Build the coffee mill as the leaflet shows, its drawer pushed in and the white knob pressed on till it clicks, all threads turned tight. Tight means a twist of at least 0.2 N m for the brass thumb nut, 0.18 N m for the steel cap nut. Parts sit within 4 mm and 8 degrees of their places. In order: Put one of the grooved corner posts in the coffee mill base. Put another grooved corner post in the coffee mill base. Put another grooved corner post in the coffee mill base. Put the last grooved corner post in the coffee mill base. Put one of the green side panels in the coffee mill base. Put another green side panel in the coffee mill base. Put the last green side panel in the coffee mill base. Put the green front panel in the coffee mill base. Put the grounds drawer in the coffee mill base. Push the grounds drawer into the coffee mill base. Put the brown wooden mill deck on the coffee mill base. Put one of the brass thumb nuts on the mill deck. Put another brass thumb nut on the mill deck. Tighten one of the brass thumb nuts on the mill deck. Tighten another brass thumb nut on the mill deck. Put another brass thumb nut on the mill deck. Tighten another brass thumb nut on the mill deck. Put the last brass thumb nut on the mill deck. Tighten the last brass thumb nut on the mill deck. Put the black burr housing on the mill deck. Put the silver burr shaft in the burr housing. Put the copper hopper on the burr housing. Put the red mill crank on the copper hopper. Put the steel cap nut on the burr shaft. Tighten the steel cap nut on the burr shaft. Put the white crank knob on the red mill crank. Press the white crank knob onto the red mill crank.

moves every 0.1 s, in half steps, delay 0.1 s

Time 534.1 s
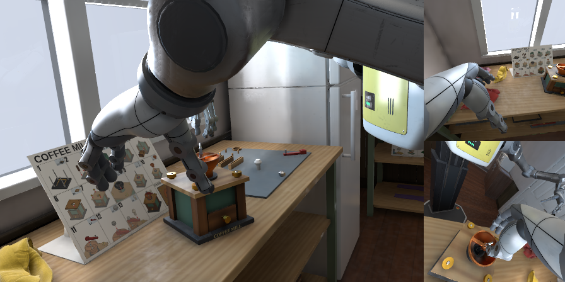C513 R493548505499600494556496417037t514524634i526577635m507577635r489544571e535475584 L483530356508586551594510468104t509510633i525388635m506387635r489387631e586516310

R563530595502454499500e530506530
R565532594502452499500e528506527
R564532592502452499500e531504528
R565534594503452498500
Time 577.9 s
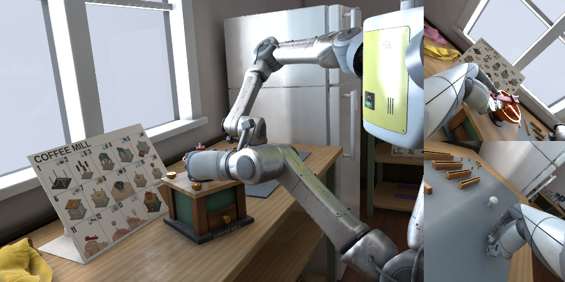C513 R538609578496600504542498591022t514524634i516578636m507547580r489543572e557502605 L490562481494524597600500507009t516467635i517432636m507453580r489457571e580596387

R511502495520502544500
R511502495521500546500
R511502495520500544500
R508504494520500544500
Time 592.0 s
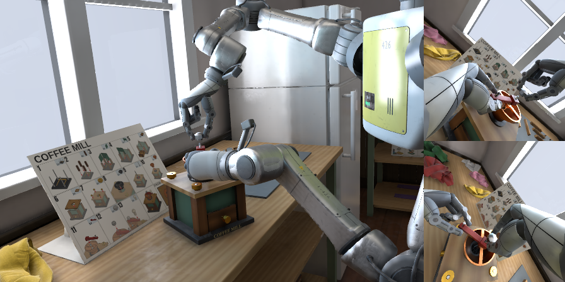C513 R488549500500600500402500481009t515531634i517566636m507549568r489546560e538466582 L490562481494524597600500507009t516467635i517432636m507453580r489457571e580596387

hold
R503500501498500504500
R504502499496500508500
R504504499
R502504499
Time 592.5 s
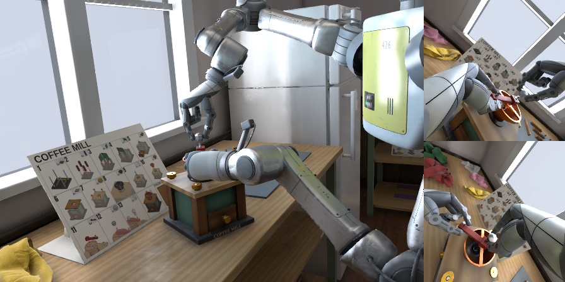C513 R488550500498600498402497481009t515531634i517566636m507549568r489546560e538467583 L490562480494524597600500507009t516467635i517432636m507453580r489457571e580596387

R502504499
hold
R503498498
hold
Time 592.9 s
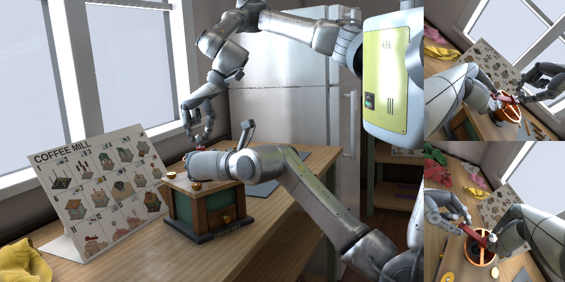C513 R488551500497600498402497481009t515531634i517566636m507549568r489546560e538467583 L490562480494524597600500507009t516467635i517432636m507453580r489457571e580596387

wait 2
R503498498498500501500
R503500498
R503502498499500503500
R502506496
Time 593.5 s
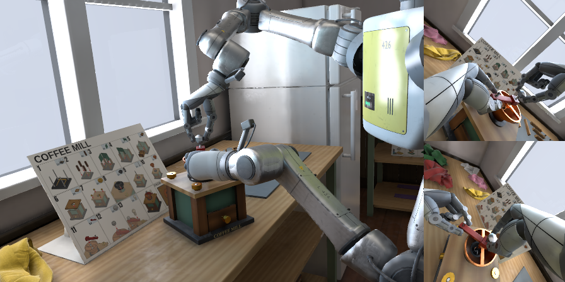C513 R488551500496600497402496481009t515531634i517566636m507549568r489546560e538467584 L490562481494524597600500507009t516467635i517432636m507453580r489457571e580596387

R502508496
R502508499
R502506499
R503506498
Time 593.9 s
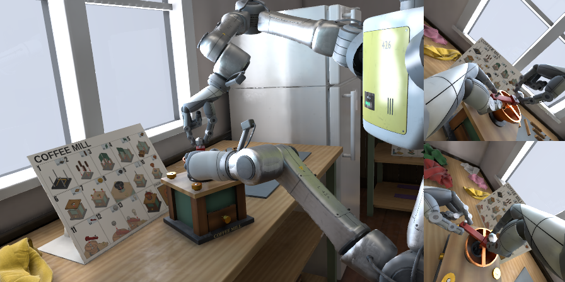C513 R488553500496600497402495481009t515531634i517566636m507549568r489546560e538469583 L490562480494524597600500507009t516467635i517432636m507453580r489457571e580596387

R503506498
hold
hold
R502498499
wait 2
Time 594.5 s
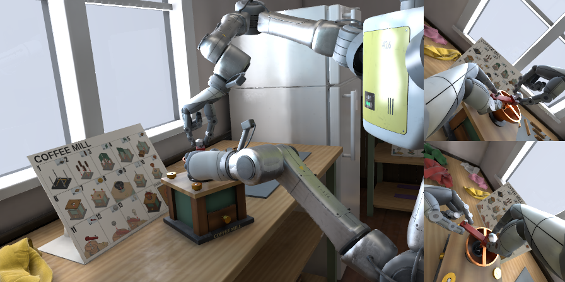C513 R488554500496600497402495481009t515532634i517566636m507549568r489546560e537469583 L490562480494524597600500507009t516467635i517432636m507453580r489457571e580596387

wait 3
R503500498504516495500t503516495i503483494
R505500497506536491500i502484495
R504500495504568492500t503515496
R504500495502596496500i502485495e437498412
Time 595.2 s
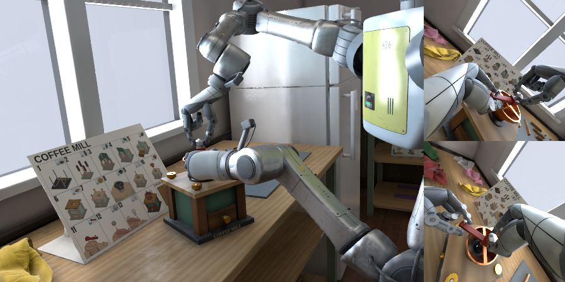C513 R489554500499600499400499494009t515532634i517566636m507549568r489546560e534469580 L490562481494524597600500507009t516467635i517432636m507453580r489457571e580596387

R503500498502612499500
R503500498503614501500
R502500496503614501500
R503500498503614501500e459504410 Li499500499
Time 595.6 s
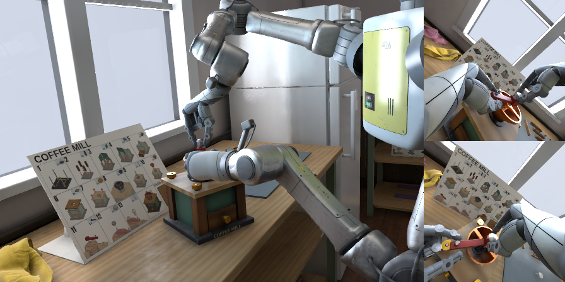C513 R489554500500600499424501564010t515531634i517566636m507549568r489546560e522470562 L490562480494524597600500507009t516467635i517431636m507453580r489457571e580596387

R503500498502614499500e474482414
R503498498502614499500e483478425
R502498496502614499500e486502450
R501498497500616500500e482540483
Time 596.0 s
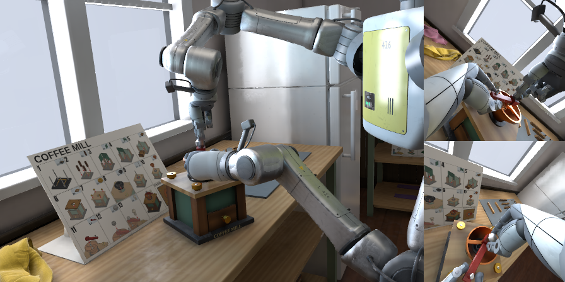C513 R489554500500600500497500600010t515531634i517566636m507549568r489546560e516468546 L490562480494524597600500507009t516467635i516431635m507453580r489457571e580596387

R500500500500614500500
R501500502500614500500
R503500501500614500500
R502500499498614501500
